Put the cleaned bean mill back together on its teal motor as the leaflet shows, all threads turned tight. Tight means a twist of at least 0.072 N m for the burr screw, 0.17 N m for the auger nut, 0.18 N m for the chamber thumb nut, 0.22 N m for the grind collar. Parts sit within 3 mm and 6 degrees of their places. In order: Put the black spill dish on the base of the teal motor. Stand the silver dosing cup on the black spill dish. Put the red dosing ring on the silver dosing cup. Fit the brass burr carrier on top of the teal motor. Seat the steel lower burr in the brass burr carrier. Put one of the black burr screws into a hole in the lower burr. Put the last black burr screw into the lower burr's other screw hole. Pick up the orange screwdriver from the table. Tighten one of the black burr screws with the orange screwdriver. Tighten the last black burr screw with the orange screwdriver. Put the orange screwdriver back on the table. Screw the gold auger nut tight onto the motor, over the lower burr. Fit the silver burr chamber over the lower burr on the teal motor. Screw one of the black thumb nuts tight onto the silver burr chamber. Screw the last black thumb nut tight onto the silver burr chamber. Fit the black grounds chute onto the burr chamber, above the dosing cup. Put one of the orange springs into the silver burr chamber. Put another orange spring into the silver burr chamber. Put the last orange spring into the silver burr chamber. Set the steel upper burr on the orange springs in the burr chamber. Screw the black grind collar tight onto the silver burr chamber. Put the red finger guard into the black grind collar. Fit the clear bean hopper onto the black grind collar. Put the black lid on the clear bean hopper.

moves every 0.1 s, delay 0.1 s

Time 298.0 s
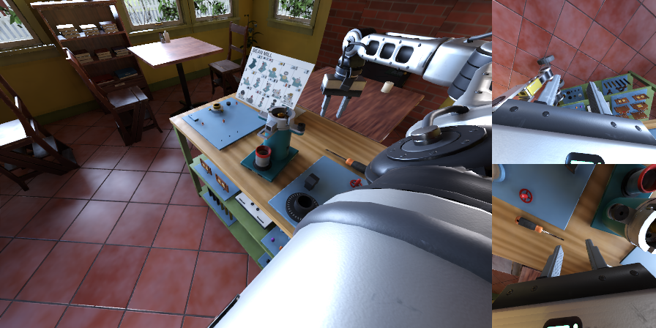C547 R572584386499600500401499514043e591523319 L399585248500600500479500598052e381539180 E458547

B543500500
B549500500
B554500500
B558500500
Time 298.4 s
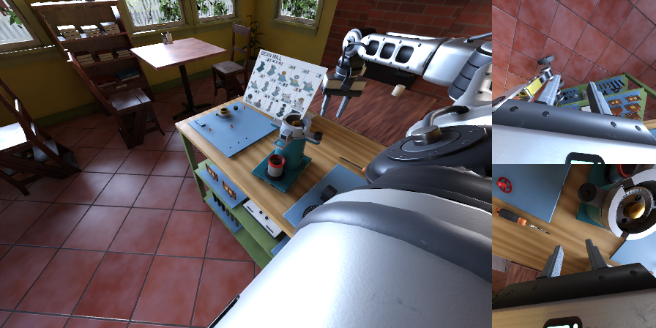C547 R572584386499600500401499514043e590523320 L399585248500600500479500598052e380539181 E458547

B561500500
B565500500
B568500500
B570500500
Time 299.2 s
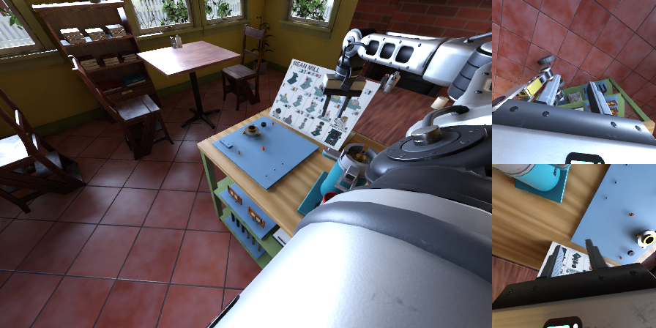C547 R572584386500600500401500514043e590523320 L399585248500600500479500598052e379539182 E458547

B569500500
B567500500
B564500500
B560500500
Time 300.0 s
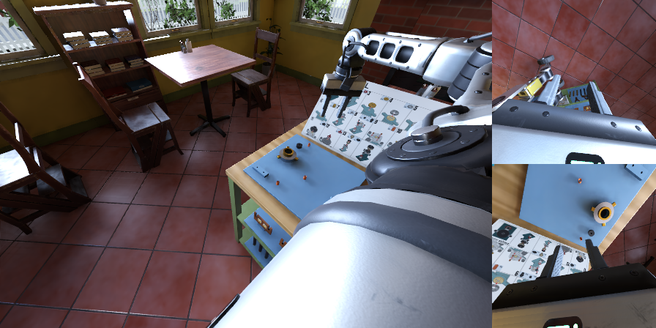C547 R572584386500600500401500514043e591523319 L399585248500600500479500598052e381539180 E458547

B534500500
B528500500
B522500500
B515500500
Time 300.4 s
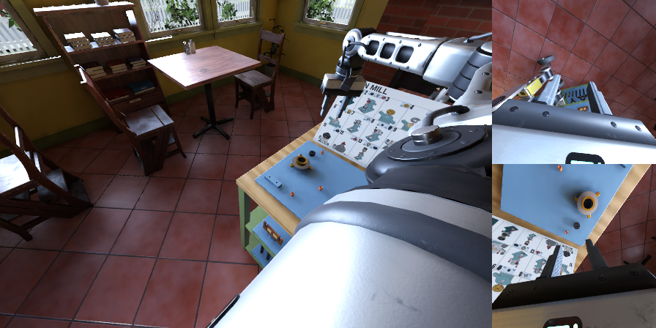C547 R572584386500600500401500514043e592523317 L399585248500600500479500598052e382539178 E458547

B508500500
hold
hold
hold
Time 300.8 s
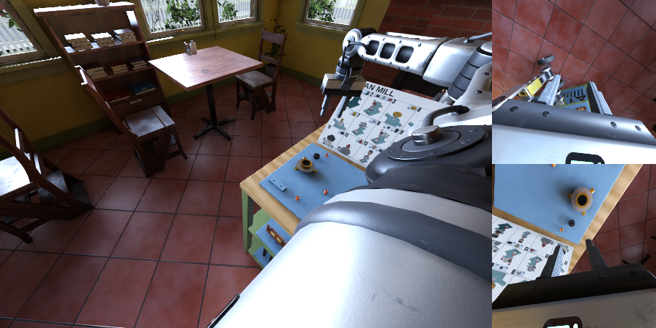C547 R572584386500600500401500514043e592523317 L399585248500600500479500598052e382539178 E458547

hold
hold
R501515500500503500500
R501532500500506500500
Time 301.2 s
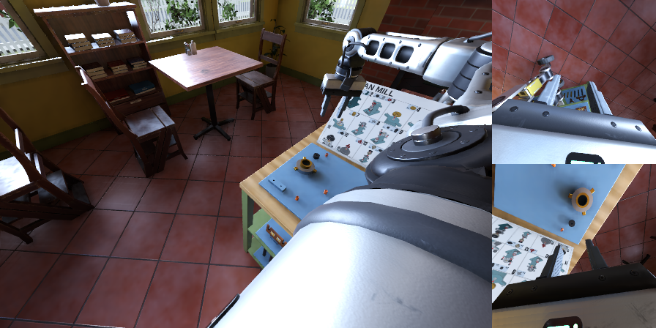C547 R572588386500600500402500518043e592524318 L399585248500600500479500598052e382539179 E458547

R502545499500508500500
R503552499500510500500
R502556499500511500500
R502554500500511500500
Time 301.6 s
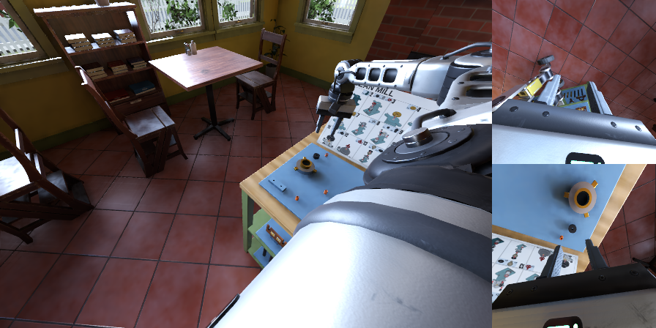C547 R573611386499600499405500532043e589529320 L399585248500600500479500598052e382539178 E458547

R502545500500509500500
R502533500501506499500
R501518500501503499500
hold
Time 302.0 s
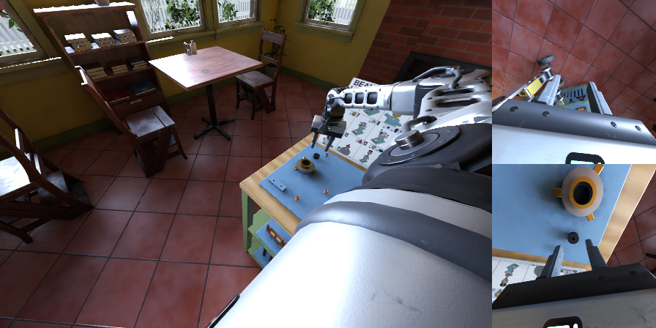C547 R574623386500600500408500540043e586536322 L399585248500600500479500598052e382539178 E458547

hold
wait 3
R501500499
hold
hold
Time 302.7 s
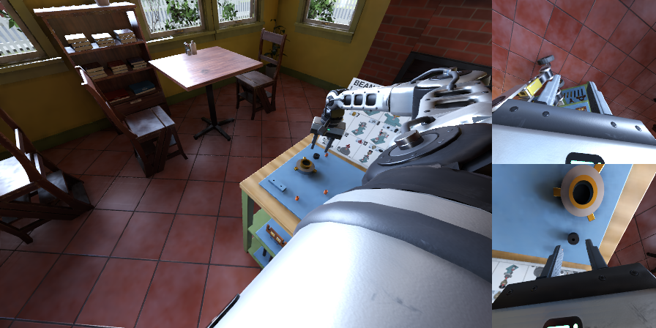C547 R574623386500600500408500539043e586536322 L399585248500600500479500598052e382539179 E458547

hold
R500511500
R500522500
R500524500
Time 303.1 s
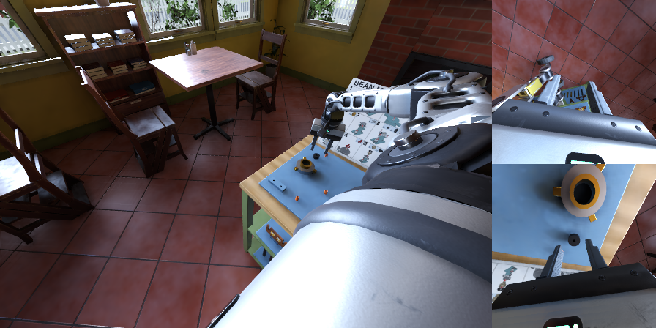C547 R574629386500600500408500539043e585539323 L399585248500600500479500598052e382539178 E458547

R500519500
R500511500
R500505500500500500471
hold
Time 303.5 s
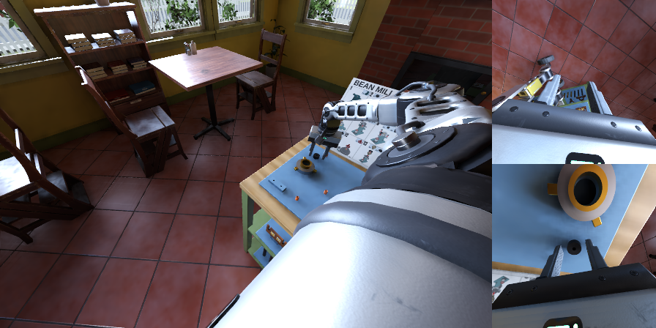C547 R574633386500600500408500539026e583542324 L399585248500600500479500598052e382539179 E458547

hold
hold
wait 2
R500493500
R499486500500498500500
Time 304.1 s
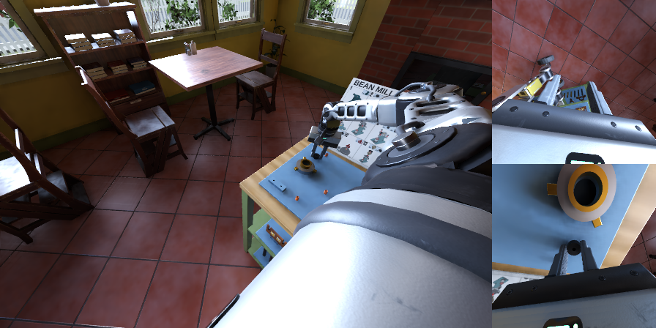C547 R574632385500600500408500540024e583542324 L399585248500600500479500598052e382539178 E458547

R494478502500489500500
R489473504500477500500
R482473505500462501500
R477476506500451501500
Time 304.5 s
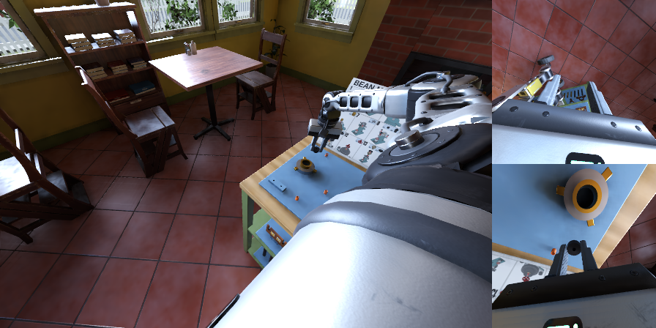C547 R568620387499600500400499496024e585537323 L399585248500600500479500598052e382539179 E458547

R474478507500447500500
R474479507500446500500
R474478507500445500500
R474477507500445500500
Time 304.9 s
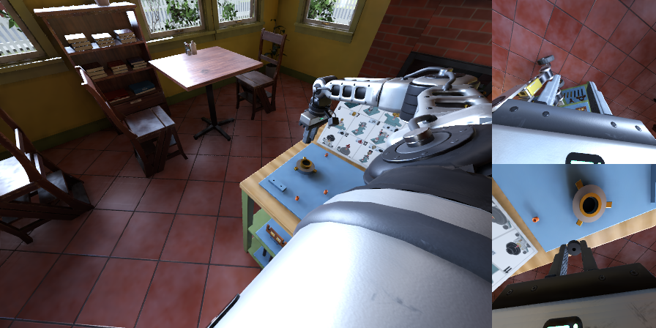C547 R558612390500600500428500431024e583537325 L399585248500600500479500598052e382539179 E458547

R474478507500446500500
R475478507500446500500
R474478507500445500500
R474478507500445501500
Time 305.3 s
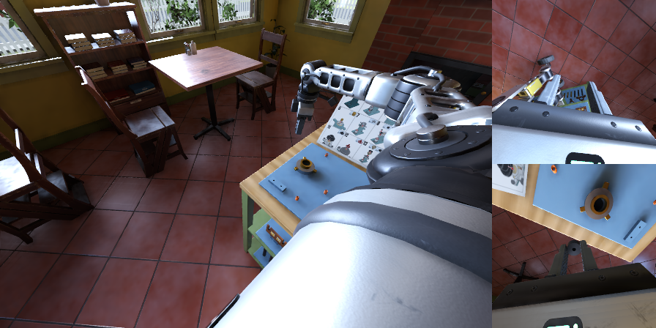C547 R545601394500600500512500401024e578539328 L399585248500600500479500598052e382539179 E458547

R475478507500446500500
R475478507500446500500e482498511
R474478507500445500500
R474478507500445500500
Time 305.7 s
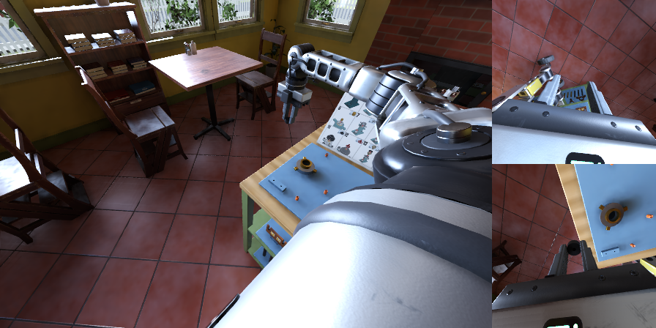C547 R534591397500600500581500442024e570539333 L399585248500600500479500598052e382539179 E458547

R475478507500446500500
R475478507500446500500
R475479507501447500500
R478481506500453500500
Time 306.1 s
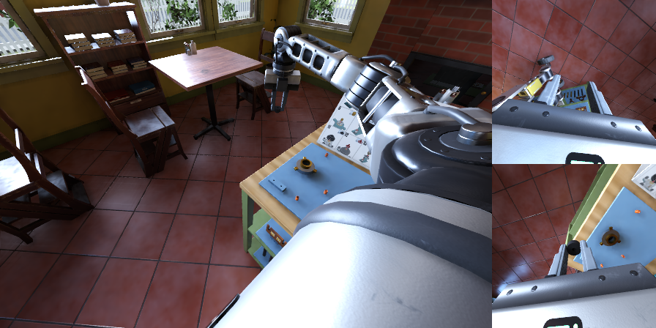C547 R523581400500600500598500518024e560537337 L399585248500600500479500598052e382539179 E458547

R487488504500471500500
hold
hold
hold
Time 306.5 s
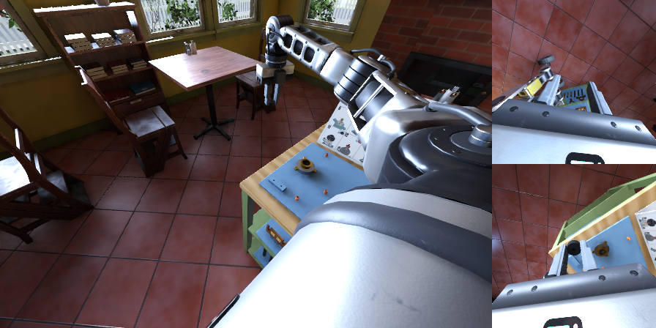C547 R521579400500600500594500534024e556536339 L399585248500600500479500598052e382539179 E458547

B499500500
B496500500
B490500500
B482500500
B474500500
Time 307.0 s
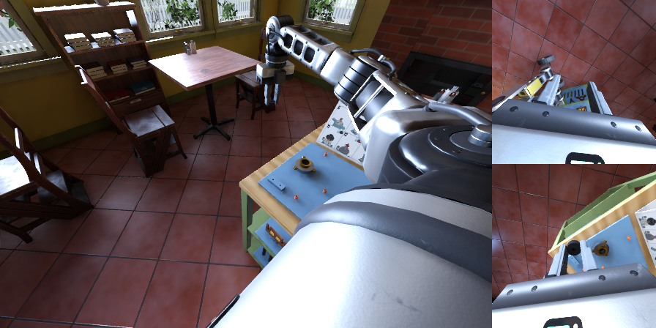C547 R521580400500600500594500533024e558536337 L399585248500600500479500598052e383539177 E458547

B466500500
B460500500
B454500501
B449500501
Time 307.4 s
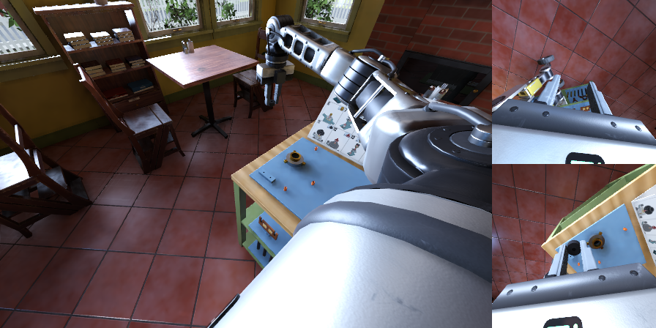C547 R521579400500600500594500533024e557536338 L399585248500600500479500598052e382539178 E458547

B444500500
B440500500
B436500500
B433500500
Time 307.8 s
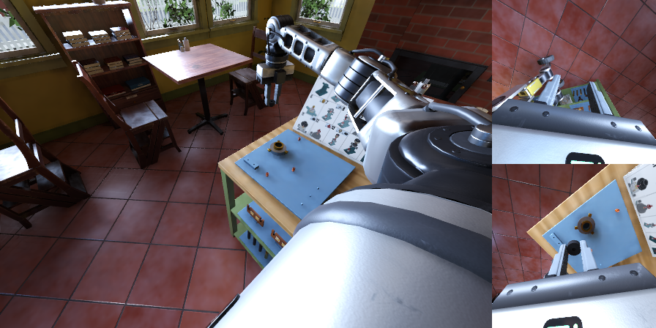C547 R521579400500600500594500533024e559536336 L399585248500600500479500598052e385539176 E458547

B431500501
B429500501
B429500500
B430500500
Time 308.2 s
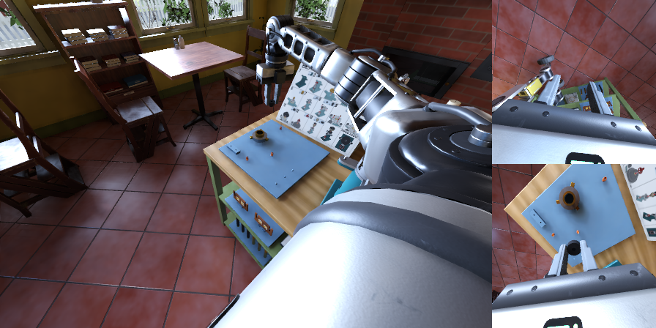C547 R521579400500600500594500533024e559536336 L399585248500600500479500598052e385539176 E458547

B431500501
B433500501
B436500500
B439500500
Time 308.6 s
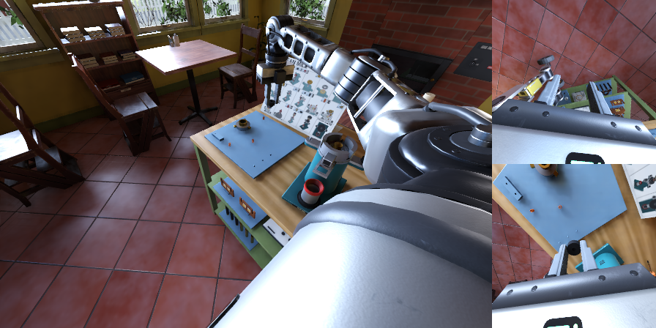C547 R521579400500600500594500533024e559536336 L399585248500600500479500598052e384539176 E458547

B443500500
B449500500
B455500500
B460500501
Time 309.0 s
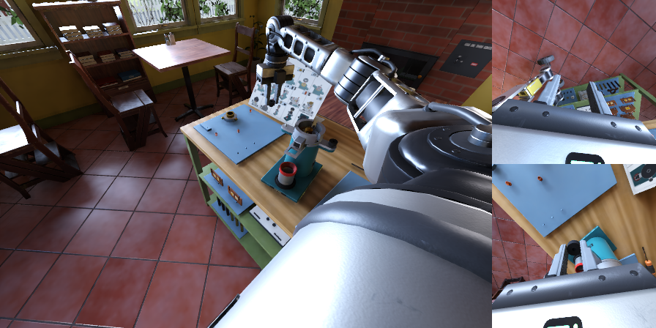C547 R521579400499600500594501533024e556536339 L399585248500600500479500598052e382539179 E458547

B466500501
B474500500
B482500500
B489500500
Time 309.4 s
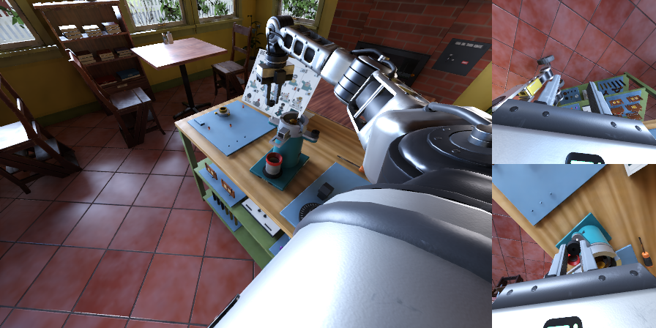C547 R521579400499600500594501533024e556536339 L399585248500600500479500598052e382539179 E458547

hold
hold
hold
hold
